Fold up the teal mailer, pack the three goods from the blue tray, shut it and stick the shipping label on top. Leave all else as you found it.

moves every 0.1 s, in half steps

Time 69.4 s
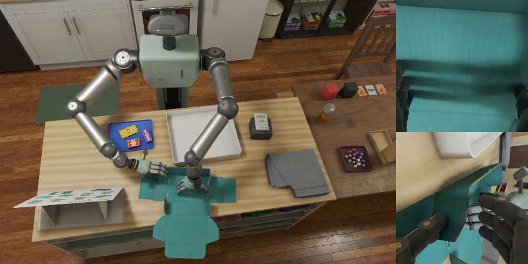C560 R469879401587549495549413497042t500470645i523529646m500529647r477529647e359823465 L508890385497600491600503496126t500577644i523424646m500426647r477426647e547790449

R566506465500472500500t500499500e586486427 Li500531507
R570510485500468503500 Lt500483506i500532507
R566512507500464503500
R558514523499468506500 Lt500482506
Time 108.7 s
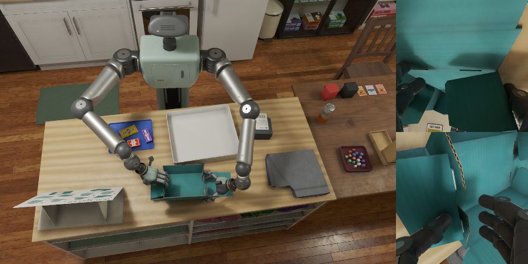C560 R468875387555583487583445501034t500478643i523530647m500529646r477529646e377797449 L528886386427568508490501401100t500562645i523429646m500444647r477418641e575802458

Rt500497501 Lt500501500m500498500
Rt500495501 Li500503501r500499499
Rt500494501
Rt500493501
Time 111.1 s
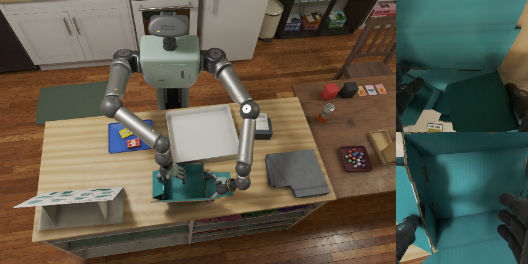C560 R484867390514599493599487508109t500431643i523556647m500557647r477556647e416780442 L528886386427568508489501401102t500564645i523429646m500444647r477417641e575802458

R537496501503498518500t500485498i500511500m500511500r500511500
R534502500502500516500t500488498i500512500m500511500r500511500
R533512501501500512500i500509500m500511500r500511500
R526522501t500498500i500508499
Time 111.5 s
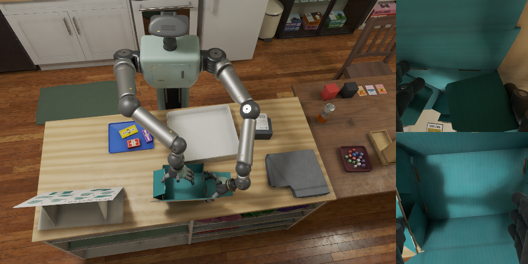C560 R492869389504600495600497508126t500416640i523570647m500571647r477571647e435781444 L528886386427568508490501401101t500563646i523428646m500444647r477417641e576802458

R519526499t500503502m500505500r500505500
R512532499t500507504i500503500m500502500r500502500
R508536501t500510505
R504544502t500513506
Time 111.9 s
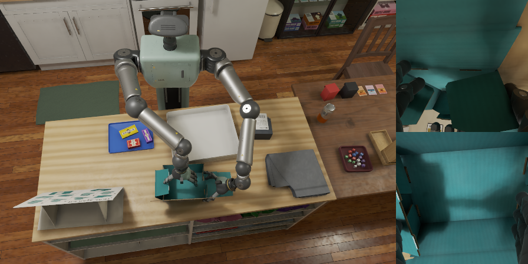C560 R495873389501600494600499508126t500414639i523574647m500574647r477574647e442784445 L528886386427568508489501401102t500563646i523429646m500444647r477417641e575802458

R498554501t500515508
R497564502t500518509
R496576501t500522511
R497582500t500528514
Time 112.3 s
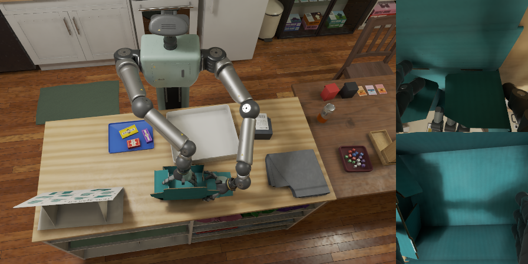C560 R494877389495600492600506508126t500407635i523574647m500574647r477574647e448788446 L528886387427568508489501401099t500561646i523431647m500444647r477418641e575803458

R498588501t500532515 Lt500501500m500491500
R498600501t500537517 Lt500498500m500501500
R497502495502500499500t500540518 L497504495502500499500
Rt500543520
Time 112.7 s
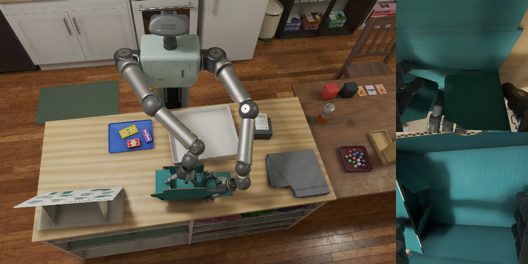C560 R496876389483598489598518508126t500424645i523574647m500574647r477574647e459791451 L528887386428568510489503401099t500560646i523429646m500444647r477417641e574803457

Rt500531511 Lt500503500i500504501m500492500
hold
Rt500518505
Rt500515504 Lt500499501i500505501m500499500r500502501
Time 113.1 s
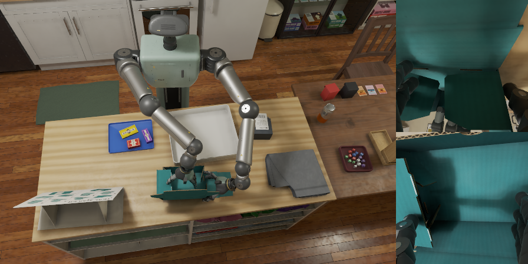C560 R494875389486598490599515507125t500432648i523574647m500574647r477574647e456789450 L528886386428569509489501401110t500563646i523431647m500436647r477417641e574803457

Rt500512503 L499502498498500501500t500494502i500506502m500503501r500504502
Rt500511503 Lt500490502i500508502m500505501r500505502
Rt500510503 Lt500491501r500505502
Rt500509502 L502496503498498501500t500499500i500503501m500497500r500500501
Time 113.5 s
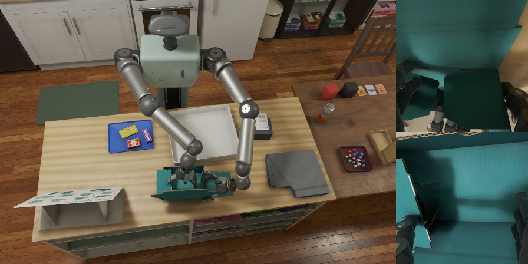C560 R494875389486599490599514507126t500430648i523574647m500574647r477574647e456789450 L528886386427568509489501401101t500559647i523433647m500440648r477421643e574803457

Rt500508502 L506486508495494503500t500520494i500485495m500479494r500489495
Rt500507502 L509478513493490505500t500538482i500471486m500465485r500479488
Rt500507503 L509476513495490503500t500537481i500468483m500466483r500480487
Rt500507503 L508476511495492503500t500525484i500478486m500477486
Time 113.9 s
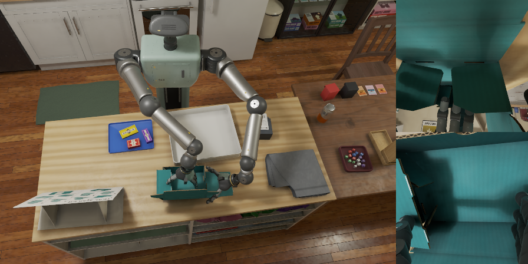C560 R495876389487599490599514507126t500427646i523574647m500574647r477574647e456789450 L530882389425566501496497400126t500592634i523405634m500404634r477401632e583800463

Rt500507503 L507476510495492503500t500515488m500489492r500494495
Rt500507503 L504482509497494502500t500508493
L500494507
Rt500507503 L496500505i500499499
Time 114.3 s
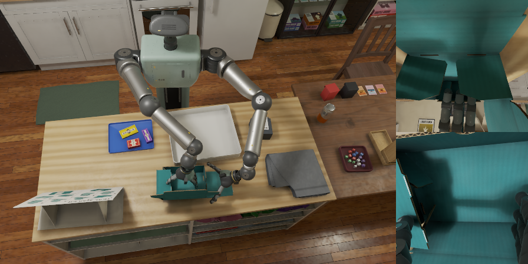C560 R495876389487599490599514507126t500426646i523574647m500574647r477574647e455789450 L531879390424565497499495400126t500602625i523398629m500398629r477398629e590799468

Rt500506502 L495500503
L495500503
L495502503
Rt500506502 L496502505
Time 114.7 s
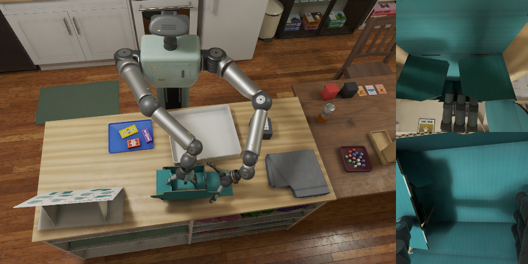C560 R495876389487599490599514507126t500426645i523574647m500574647r477574647e455789450 L531879391424565498499495400126t500602625i523398629m500397629r477398629e590799468

Rt500505502 L496500505
L495500503
L495500503
L496502505
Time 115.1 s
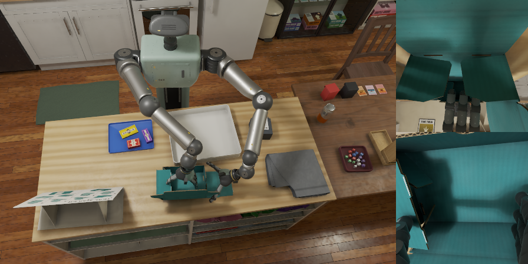C560 R495876389487599490599514507126t500426645i523574647m500574647r477574647e455789450 L530879392424565498499495400126t500602625i523398629m500397629r477398629e591799469

Rt500505503 L496500505
Rt500504503
hold
R490524497
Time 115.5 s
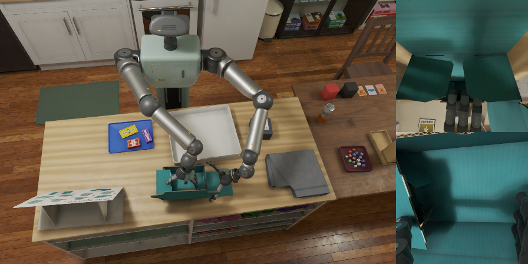C560 R495876389487599490599514507126t500424645i523574647m500574647r477574647e456789450 L530879393424565498499495400126t500602625i523398629m500397629r477398629e591799469

Rt500505502
L496500501
hold
L496502501
L486512500
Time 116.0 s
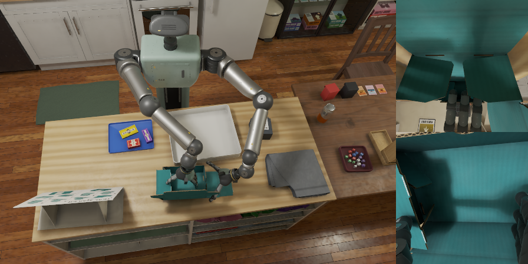C560 R495876389487599490599514507126t500424645i523574647m500574647r477574647e455789450 L530879393424565498499495400126t500602625i523398629m500397629r477398629e591799469

Rt500505502 L473522500503498500500
Rt500506502 L467526499
L469524498
L470524499502500499500
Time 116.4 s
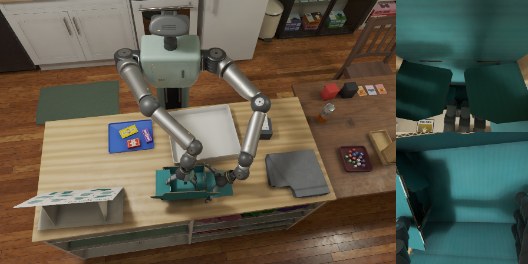C560 R495876389487599490599514507126t500422644i523574647m500574647r477574647e455789449 L524885393424565498499497400126t500602625i523398629m500397629r477397628e589803467

Rt500508503 L472520498502498499500t500498502i500502502m500503502
Rt500511505 L480514499t500495505i500507504m500507504
Rt500513506 L493502500500498500500t500491508i500510506m500510505
Rt500515506 L497498500t500489509i500512507m500511506
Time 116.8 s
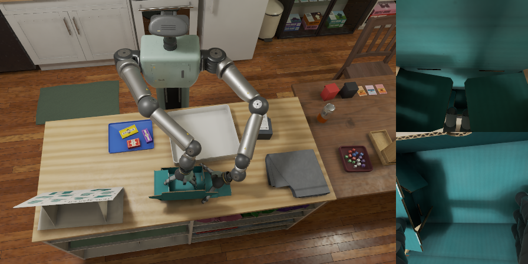C560 R494877388488599490599513507126t500418642i523574647m500574647r477574647e454789449 L521887392424565499499498400126t500599629i523405633m500405633r477396627e587804466

Rt500517507 L499498498t500488510i500511507m500510507
Rt500518507 L500496500t500501499i500511508m500511508
Rt500518507 L500496500i500511508m500499499
Rt500518507 L498496501t500497502i500499499m500503501r500501501
